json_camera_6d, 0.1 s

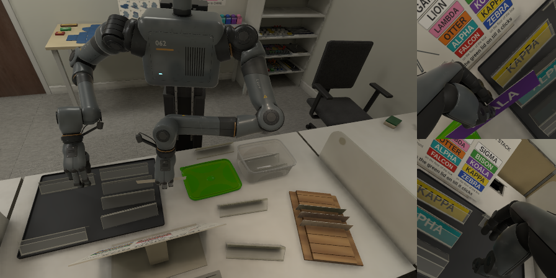R -444 137 817, -5 74 68, 20 67 -71, 42, tips 17 18 123, 26 76 125, 6 76 125, -13 41 67. L -178 153 855, -16 43 89, -8 -90 42, 0, tips 17 -40 123, 24 -53 125, 6 -53 124, -13 -52 121. Base. Camera 814, 7 -73 -68
{"right": {"position": [-0.444, 0.137, 0.817], "rotation": [0.979, -0.096, 0.182, 0.199, 0.671, -0.714], "gripper": 0.042, "thumb": [0.017, 0.018, 0.123], "index": [0.026, 0.076, 0.125], "middle": [0.006, 0.076, 0.125], "ring": [-0.013, 0.041, 0.067]}, "left": {"position": [-0.178, 0.153, 0.855], "rotation": [-0.984, 0.008, -0.178, -0.084, -0.902, 0.424], "gripper": 0.000, "thumb": [0.017, -0.040, 0.123], "index": [0.024, -0.053, 0.125], "middle": [0.006, -0.053, 0.124], "ring": [-0.013, -0.052, 0.121]}, "base": [0.000, 0.000, 0.000]}

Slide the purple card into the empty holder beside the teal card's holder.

{"right": {"position": [-0.444, 0.137, 0.818], "rotation": [0.979, -0.097, 0.182, 0.199, 0.671, -0.715], "gripper": 0.042, "thumb": [0.017, 0.018, 0.124], "index": [0.026, 0.076, 0.125], "middle": [0.006, 0.076, 0.125], "ring": [-0.013, 0.041, 0.066]}, "left": {"position": [-0.231, 0.147, 0.859], "rotation": [-0.981, 0.018, -0.194, -0.096, -0.912, 0.398], "gripper": 0.000, "thumb": [0.018, -0.050, 0.119], "index": [0.023, -0.046, 0.122], "middle": [0.006, -0.052, 0.123], "ring": [-0.013, -0.050, 0.120]}, "base": [0.000, 0.000, 0.000]}
